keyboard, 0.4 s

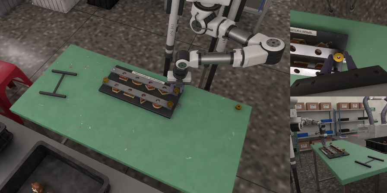R 165 958 727, -1 100 1, 100 1 -5, 36. Base. Camera 1023, 0 81 58, 100 0 0

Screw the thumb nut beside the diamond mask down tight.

> q46
